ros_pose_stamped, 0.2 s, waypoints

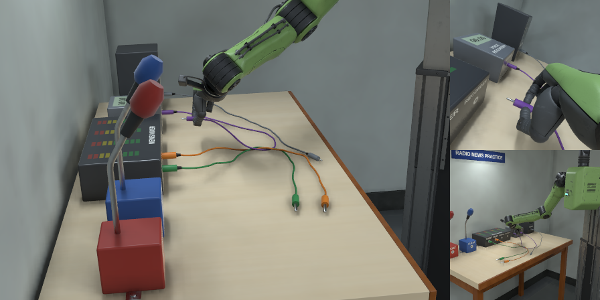R 286 -592 869, -4 -32 -95, -83 -52 20, 0, tips 17 35 106, 19 55 108, 7 45 63, -10 43 56. Base. Camera 1478 130 1361, -82 -44 -38, -46 89 -3
pose: {position: {x: 0.2857, y: -0.5918, z: 0.8687}, orientation: {x: 0.869, y: -0.468, z: 0.060, w: 0.149}}
gripper: {position: 0.0000}
thumb: {thumb_x: 0.0173, thumb_y: 0.0355, thumb_z: 0.1055}
index: {index_x: 0.0191, index_y: 0.0552, index_z: 0.1075}
middle: {middle_x: 0.0067, middle_y: 0.0449, middle_z: 0.0629}
ring: {ring_x: -0.0100, ring_y: 0.0435, ring_z: 0.0558}
base: {forward: 0.0000, left: 0.0000, turn_left: 0.000}

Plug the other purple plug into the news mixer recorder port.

pose: {position: {x: 0.2915, y: -0.5989, z: 0.8495}, orientation: {x: 0.863, y: -0.488, z: 0.036, w: 0.128}}
gripper: {position: 0.0003}
thumb: {thumb_x: 0.0198, thumb_y: 0.0520, thumb_z: 0.0963}
index: {index_x: 0.0221, index_y: 0.0392, index_z: 0.0969}
middle: {middle_x: 0.0067, middle_y: 0.0450, middle_z: 0.0630}
ring: {ring_x: -0.0100, ring_y: 0.0436, ring_z: 0.0558}
base: {forward: 0.0003, left: 0.0000, turn_left: 0.000}
